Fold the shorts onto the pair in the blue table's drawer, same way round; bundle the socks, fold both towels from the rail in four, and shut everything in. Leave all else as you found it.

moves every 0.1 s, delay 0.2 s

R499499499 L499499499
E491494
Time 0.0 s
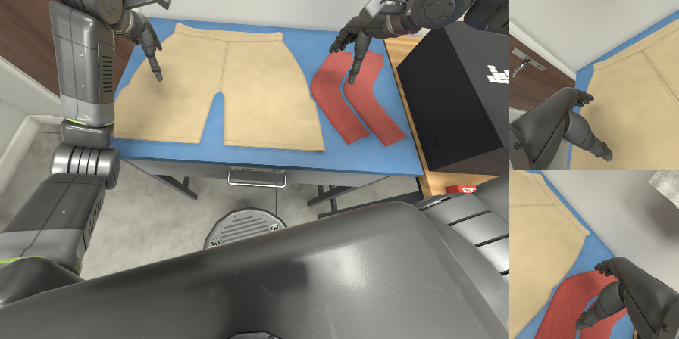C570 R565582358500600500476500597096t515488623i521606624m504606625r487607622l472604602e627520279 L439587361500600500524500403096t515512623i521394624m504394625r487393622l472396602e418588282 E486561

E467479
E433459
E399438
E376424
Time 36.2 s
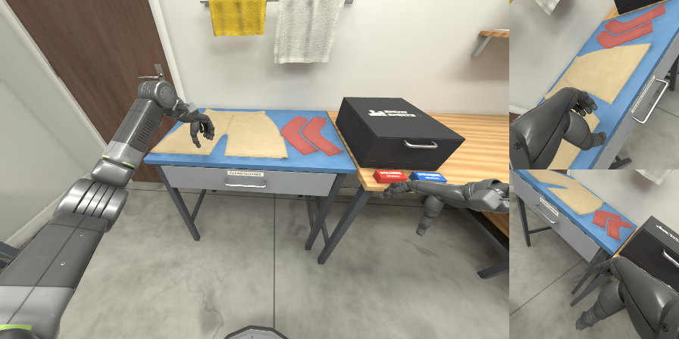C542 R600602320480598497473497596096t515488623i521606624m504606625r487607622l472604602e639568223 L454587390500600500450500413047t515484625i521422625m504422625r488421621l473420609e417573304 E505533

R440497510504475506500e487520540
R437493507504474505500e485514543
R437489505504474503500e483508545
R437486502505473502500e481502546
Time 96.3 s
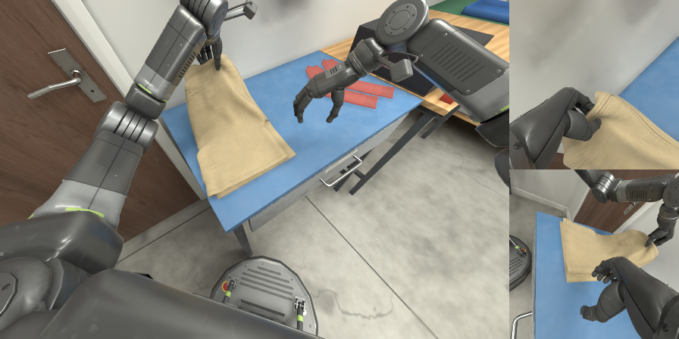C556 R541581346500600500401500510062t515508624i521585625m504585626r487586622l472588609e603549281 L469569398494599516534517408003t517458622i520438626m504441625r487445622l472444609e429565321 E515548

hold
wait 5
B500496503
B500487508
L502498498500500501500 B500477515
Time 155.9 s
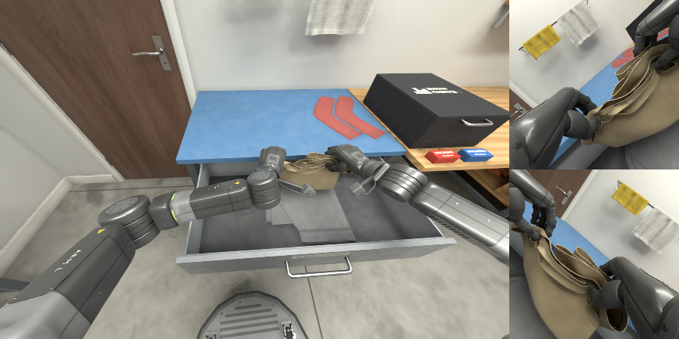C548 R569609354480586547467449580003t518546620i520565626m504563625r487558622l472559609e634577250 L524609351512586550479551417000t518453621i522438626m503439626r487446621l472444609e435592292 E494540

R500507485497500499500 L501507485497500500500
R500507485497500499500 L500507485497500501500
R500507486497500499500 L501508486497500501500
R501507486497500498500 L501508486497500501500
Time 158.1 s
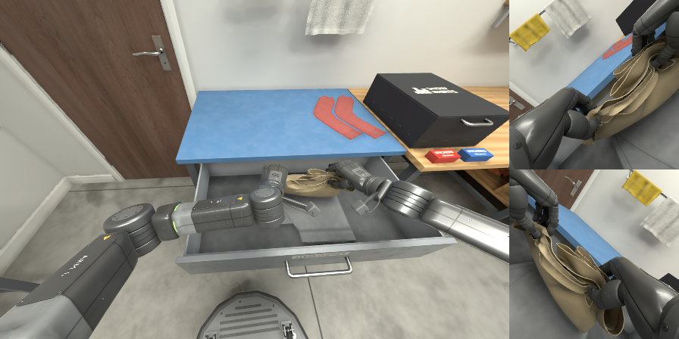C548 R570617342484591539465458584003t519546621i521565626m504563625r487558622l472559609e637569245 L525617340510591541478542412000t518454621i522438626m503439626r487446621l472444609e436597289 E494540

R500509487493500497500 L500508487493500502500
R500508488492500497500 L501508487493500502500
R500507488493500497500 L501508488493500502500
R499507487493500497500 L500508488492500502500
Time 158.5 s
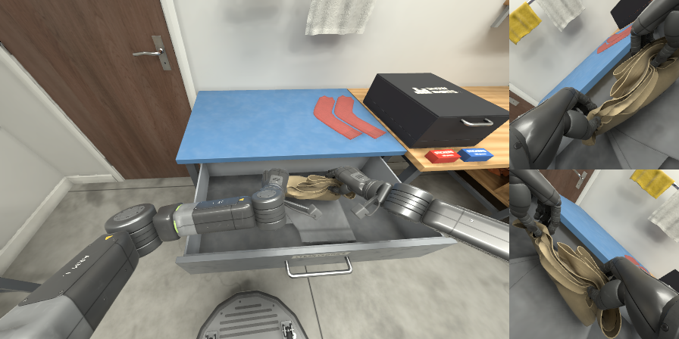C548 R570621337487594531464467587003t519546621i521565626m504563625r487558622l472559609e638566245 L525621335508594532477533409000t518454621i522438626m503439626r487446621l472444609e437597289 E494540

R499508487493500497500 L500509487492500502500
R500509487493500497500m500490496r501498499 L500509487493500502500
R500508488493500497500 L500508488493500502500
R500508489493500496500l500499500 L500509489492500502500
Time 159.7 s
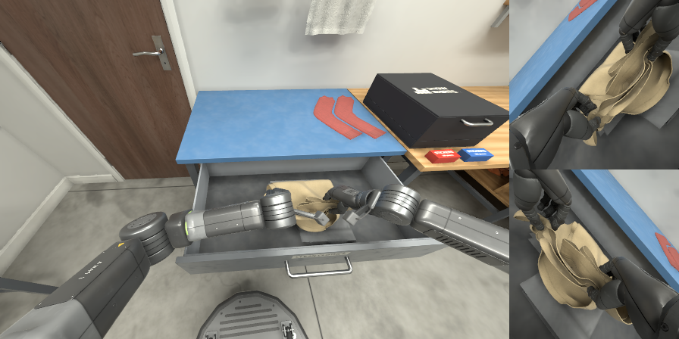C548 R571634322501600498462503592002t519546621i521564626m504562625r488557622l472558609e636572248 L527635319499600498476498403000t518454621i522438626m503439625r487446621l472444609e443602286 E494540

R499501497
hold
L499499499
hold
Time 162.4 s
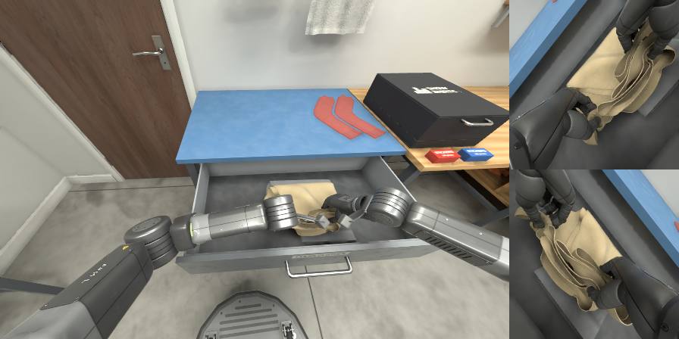C548 R571641317505599487462514591002t519545621i521563626m504562625r488557622l472558609e635576248 L527641315497599487476487404000t518454621i522438626m503439625r487446621l472444609e445604285 E494540

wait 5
Rt499515493i499485495m500495498r500503500l500504501 Lt500485492i499515494m501506497r500496501l499496501
Rt497493501i500501499m500507500r500509500l499513502 Lt498507501i499498499m501493500r500486502l498487502
Rt496471503i500516499m500517500r500521500l500519501 Lt497530504i499483500m501481500r500476501l500477501
Rt497466503i500519499r500517500l501521499 Lt497535503i500480500r501482500l500480500
Rt498470501i500518500m500515500l500515498 Lt498528502i500482500m500485500l500487499
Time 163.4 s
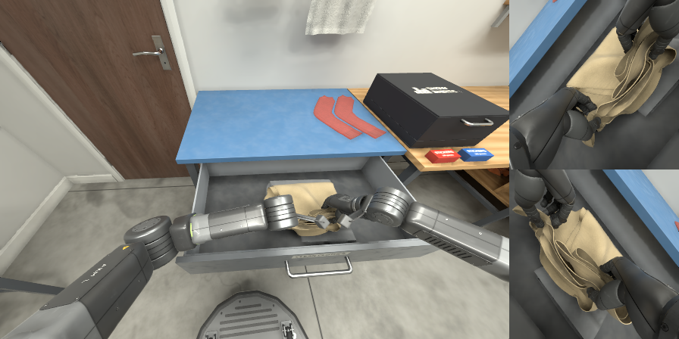C548 R571641317505599487462514591009t518541622i521565626m504565625r488563622l471567611e635576248 L527641315497599487476487404007t517458621i521437625m504436625r487437623l471435611e445604285 E494540

Rt499488500i500507500m500507500r500508499l501508499 Lt500512500i500492500r500492499l501492499
Ri500501500 Lt500503500
Rt500502500
hold
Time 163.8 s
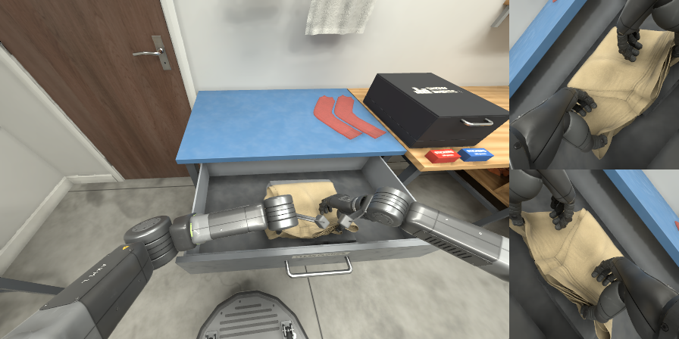C548 R571641317505599487462514591059t515509624i521584625m504582625r488579622l472585609e635576248 L527641315497599487476486404057t515490625i521417626m504418626r488421622l471418610e445604285 E494540

Rt500501500m500501500r500501500l500501500 Lm500499500r500498500l500498500
R499496498t500498500i500502500m500503500r500503500l500503500 L499496498t500502500i500498500m500498500r500497500l500497500
R499491496 L499492496m500498500
R499488495 L500489495
R499488495 L500488495
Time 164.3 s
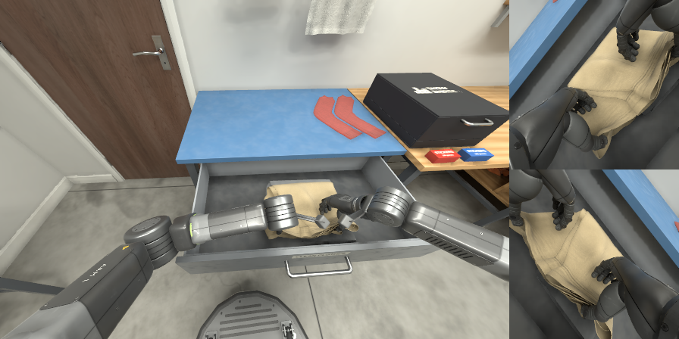C548 R571640317505599487462514591060t515509624i521584625m504584625r488585621l473588609e635576248 L527640314497599487476487404060t515491625i521416626m504416625r488415622l472412609e445604285 E494540

R500489495 L500488495
R500489494 L500488494
R500484494502501501500 L500483494502500500500
R500477494504501501500 L499477494504500500500
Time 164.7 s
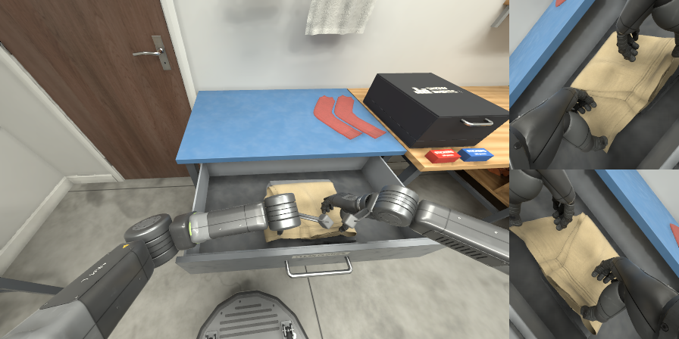C548 R571636315505599487462514591062t515508624i521585625m504585625r487586621l473588609e636571248 L527636313497599487476487404062t515492625i521415626m504415625r488414622l472412610e445603286 E494540

R500473494505500502500 L499473494505500499500e502490506
R500472494506500502500 L499473494505500498500e502490507
R505472499506500502500 L493473498506500498500e496490507
R512473506505500503500 L484473504506500499500
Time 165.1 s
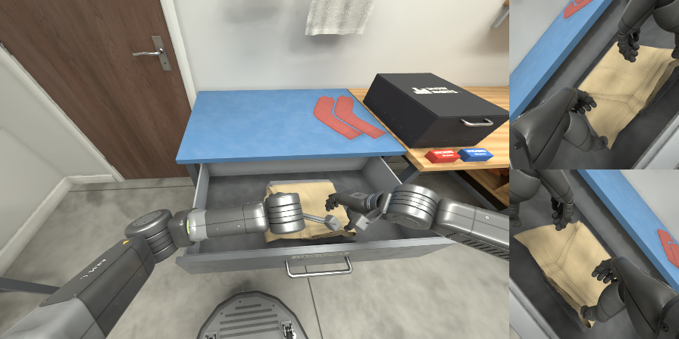C548 R572627313503600493462508592062t515508624i521585625m504585625r488586621l473588609e638559246 L527626311498600493476492403062t515492625i521415626m504415625r488414622l472412610e446601288 E494540

R518472511506500503500 L479472509506500499500e481482509
R520473512506500502500 L478473509506500498500e475472514
R519473512506500502500 L478474508506500498500e473467515
R519473512506500503500 L477473508506500499500e474468511
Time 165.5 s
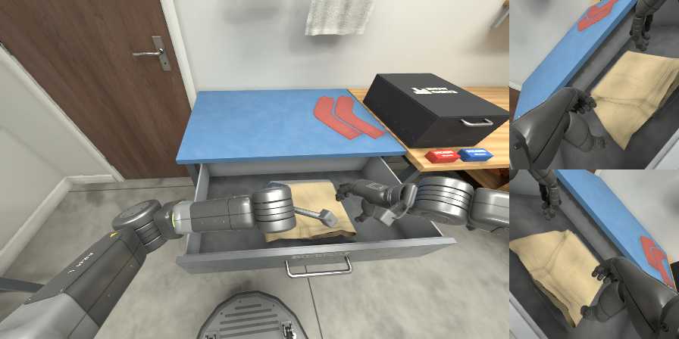C548 R578615316500600502462498593062t515508624i521585625m504585625r488586621l473588609e637536243 L521615313500600502476502403062t515492625i521415626m504415625r488414622l472412610e441595291 E494540

R520472511506500503500 L478472509506500499500e475468508
R519474510506500502500 L479473508506500498500e476474504
R513482508504500501500 L485482505504500499500
R505491504 L493491502502500500500
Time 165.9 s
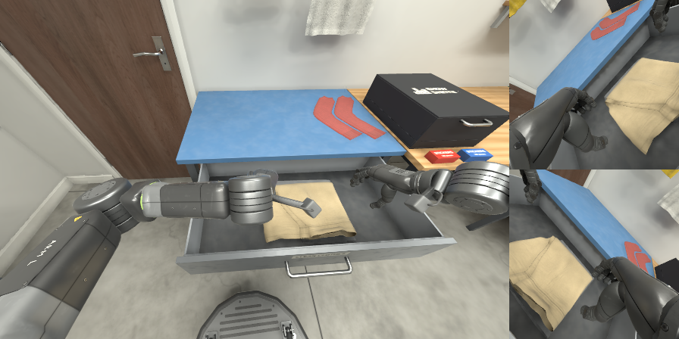C548 R586604322496599510462489592062t515508624i521585625m504585625r488586621l473588609e632518239 L512604318502599511476511404062t515492625i521415626m504415625r488414622l472412610e429582296 E494540

L498498500
R500499499
hold
hold
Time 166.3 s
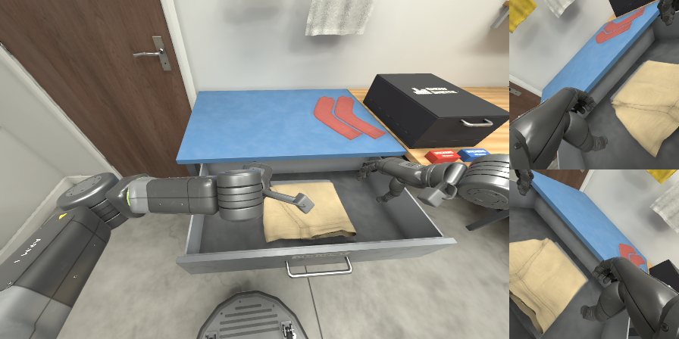C548 R589601324495599513462486592062t515508624i521585625m504585625r488586621l473588609e628510239 L509601319503599514476514404062t515492625i521415626m504415625r488414622l472412610e426578296 E494540

R498499499
hold
hold
L500500500
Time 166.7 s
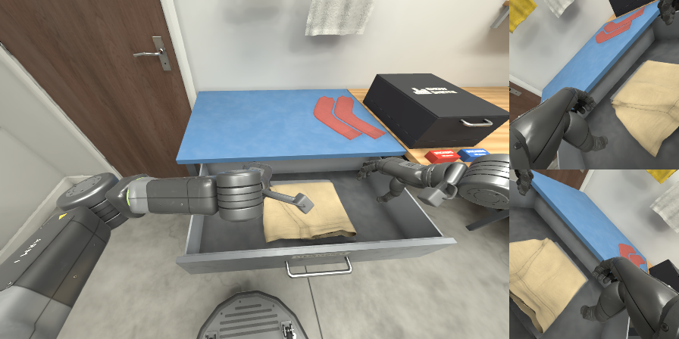C548 R589601324495599512462487592062t515508624i521585625m504585625r488586621l473588609e627509239 L509601319503599514476514404062t515492625i521415626m504415625r488414622l472412610e425578296 E494540

hold
hold
R504498487504499502500t500502500i500498500m500499500r500499500
R509498475507498503500t500506500i500494500m500495500r500495500l500496500
R510497470509498504500
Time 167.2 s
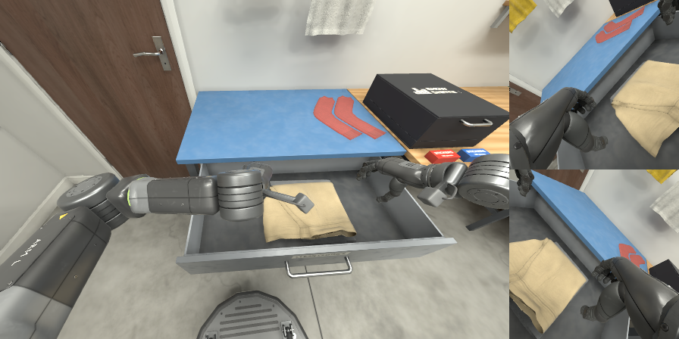C548 R589601324495599512462487592062t515508624i521585625m504585625r488586621l473588609e627510239 L509601319503599514476514404062t515492625i521415626m504415625r488414622l472412610e425578296 E494540

R509498470509498504500t500505500i500495500m500495500r500495500l500497500
R510499471508498504500t500504500i500495500m500495500r500495500l500497500
R510499471508499503500t500504500i500495500m500495500r500495500l500497500
R510499471508499503500t500504500i500495500m500495500r500495500l500497500
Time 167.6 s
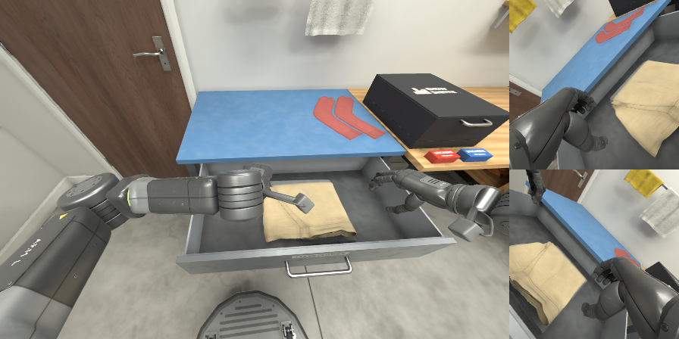C548 R592600315490597523461475589052t515513624i521580625m504581625r488581621l473584610e628511224 L509601319503599514476514404062t515492625i521415626m504415625r488414622l472412610e425578296 E494540

R510499471508498504500t500504500i500495500m500495500r500495500l500497500
R511500471508498504500t500504500i500496500m500495500r500495500l500497500
R510501472508498504500t500504500i500496500m500495500r500495500l500497500
R507506472509498504500t500504500i500496500m500495500r500495500l500497500
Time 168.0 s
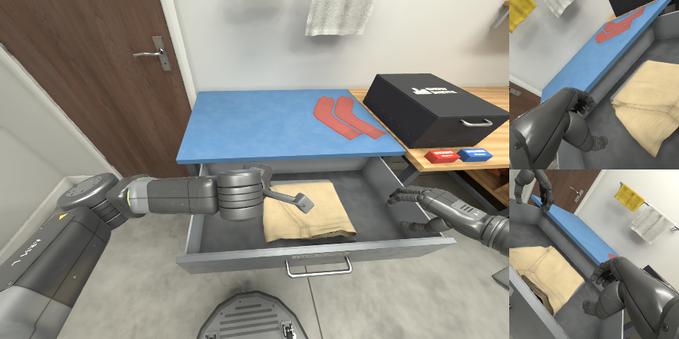C548 R597600301483592536461460583040t515519624i521573625m504574625r488574621l473580610e624507215 L509601319503599514476514404062t515492625i521415626m504415625r488414622l472412610e425578296 E494540

R504512473510499505500t500504500i500496500m500495500r500495500l500497500
R501516474511500506500t500504500i500496500m500495500r500495500l500497500
R501516474512500506500t500504500i500496500m500495500r500495500l500497500
R502516473512500506500t500504500i500496500m500495500r500495500l500497500
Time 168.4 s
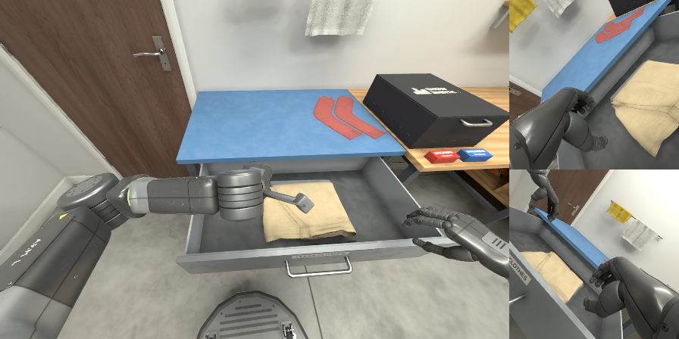C548 R601602290476584548462446575029t515523624i521568625m504567625r488568621l473576610e624510210 L509601319503599514476514404062t515492625i521415626m504415625r488414622l472412610e425578296 E494540

R501517476511500505500t500504500i500495500m500495500r500495500l500496500
R500521487508500504500t500504500i500495500m500495500r500495500l500496500
R499525498505501503500t500504500i500495500m500495500r500495500l500496500
R499527503504501502500t500504500i500495500m500495500r500495500l500495500
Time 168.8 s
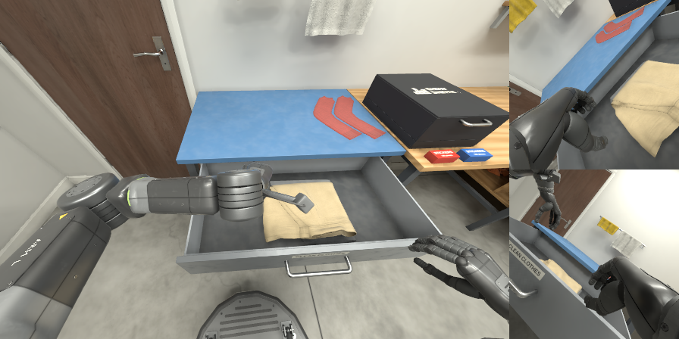C548 R601608280470573561468432566020t515527624i521563625m504562625r488562622l473573610e629520208 L509601319503599514476514404062t515492625i521415626m504415625r488414622l472412610e425578296 E494540

R499527504504501502500t500504500i500495500m500495500r500495500l500495500
R499527504505502502500t500504500i500495500m500495500r500495500l500494500e514532530
R499525504504502502500t499504500i500495500m500496500r500495500l500494500e512529537
R499516502502501501500t499505500i500496500m500497500r500497500l500494500
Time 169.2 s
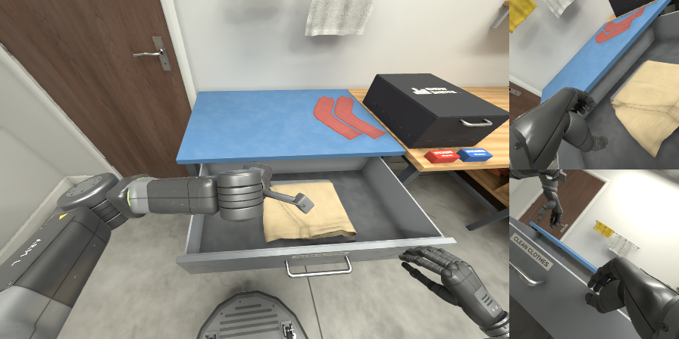C548 R601620279468565569472424559008t516533624i521556625m504555625r488555622l472566610e636535215 L509601319503599514476514404062t515492625i521415626m504415625r488414622l472412610e425578296 E494540

Rt500505500l500494500
Rt500505500l500494499
Rt500505500l500494499
R499499501t501509497i499494498m500498499
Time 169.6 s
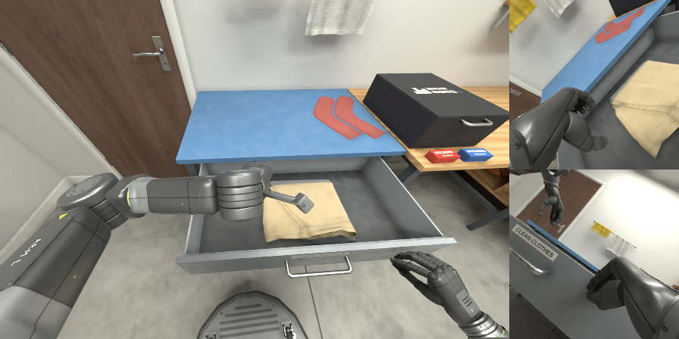C548 R601627280468562572475421556000t515538624i521551626m504551625r488551622l472559610e639543225 L509601319503599514476514404062t515492625i521415626m504415625r488414622l472412610e425578296 E494540

R499499508t502519492i499489495m501495497
R498499514t502519492i499488495e501502509
R498499517t502513494i499491496m500497498e501502513
R498499518t501503499i500496499m500499500e501501512
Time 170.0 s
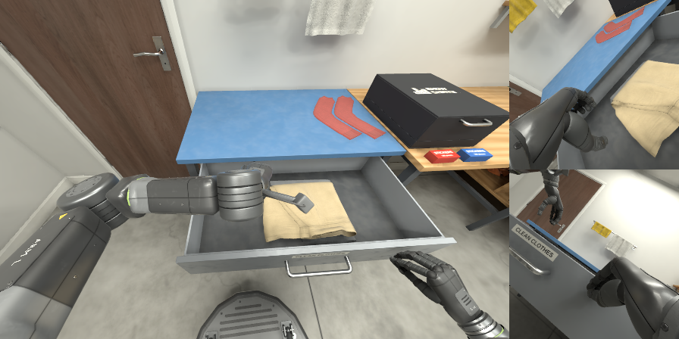C548 R601627282468562572474421556000t514543624i521551626m504549625r488551622l472553609e639543225 L509601319503599514476514404062t515492625i521415626m504415625r488414622l472412610e425578296 E494540

R498500528t501500499i500498499m499501500
R497500536501501500500t500501499m500502501
R497500539
R497500539500501500500
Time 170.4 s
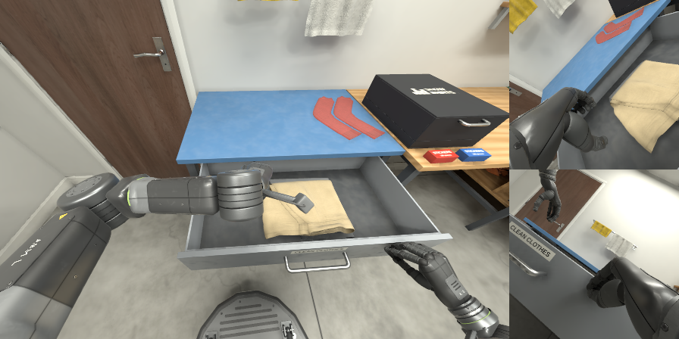C548 R601627289468562572474421556000t515541624i521551626m504547624r489545619l472553609e639544230 L509601319503599514476514404062t515492625i521415626m504415625r488414622l472412610e425578297 E494540

R497500538
R496500538500501501500
R496500538
R497500538500500500500
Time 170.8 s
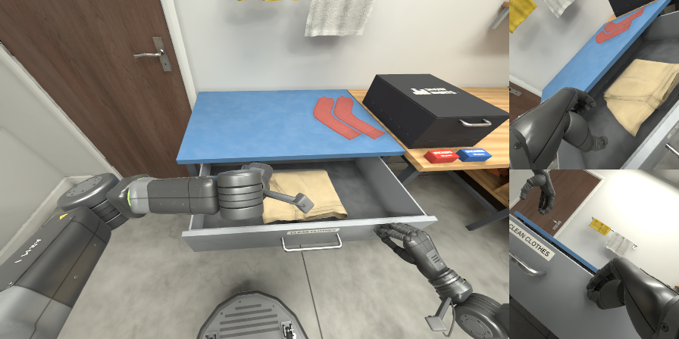C548 R600627301469561573476421556000t515541624i521551625m504547624r489546619l472553609e640547233 L509601319503599514476514404062t515492625i521415626m504415625r488414622l472412610e425578297 E494540

R497500539500501500500
R496500538
R496500538501501500500
R497500538
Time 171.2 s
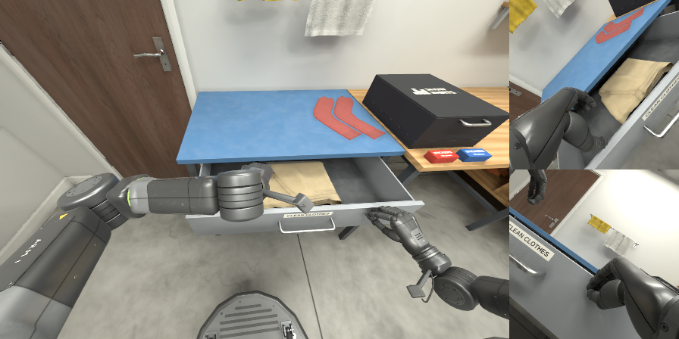C548 R599627317470560574477420556000t515541624i521551625m504547623r489546619l472553609e640551238 L509601319503599514476514404062t515492625i521415626m504415625r488414622l472412610e425578297 E494540

R497499539500501500500
R497499539i500497499
R497499538500501500500
R497500538
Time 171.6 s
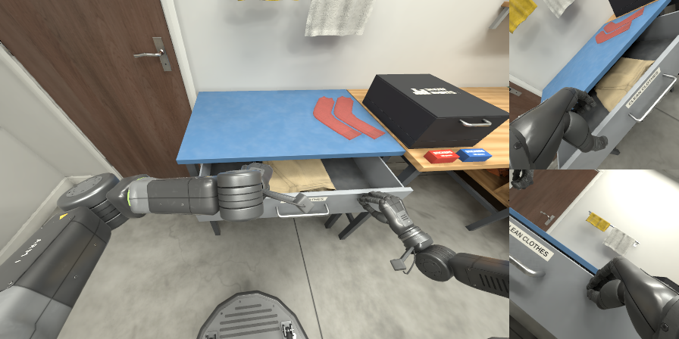C548 R598627331471559575478419555000t515541624i521551625m505547623r488546620l472553609e639556243 L509601319503599514476514404062t515492625i521415626m504415625r488414622l472412610e425578297 E494540

R497500538501501500500
R497500538
R497499537500501500500
R497499537t500503499
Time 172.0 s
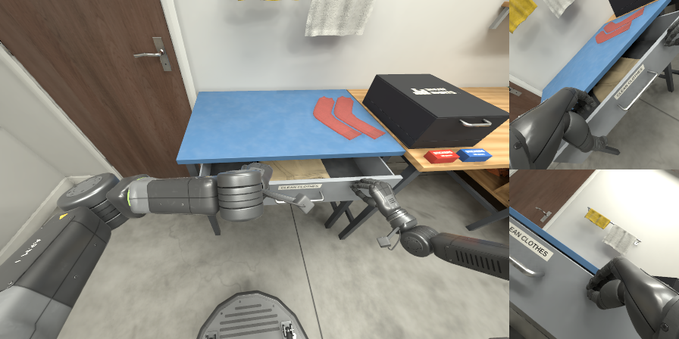C548 R597627345472558576479419554000t515540624i522550625m505546623r488546620l472553609e638561251 L509601319503599514476514404062t515492625i521415626m504415625r488414622l472412610e425578297 E494540

R497499538500501500500e491510525
R497499536
R497499529
R498499522500500500500
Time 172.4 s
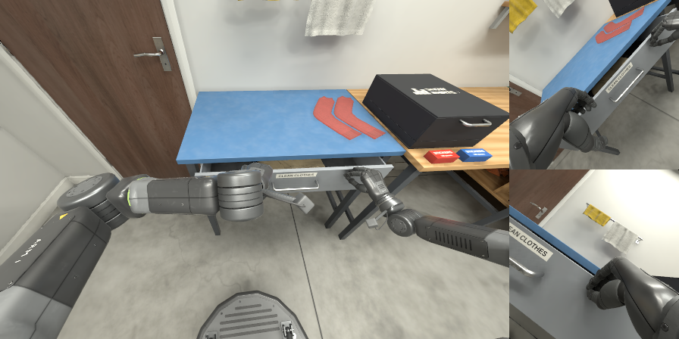C548 R595627358473558577480418554000t515540624i522550625m505546623r488546620l472553609e635566259 L509601319503599514476514404062t515492625i521415626m504415625r488414622l472412610e425578296 E494540

R498499518
R499499517
R499499517
R499499516
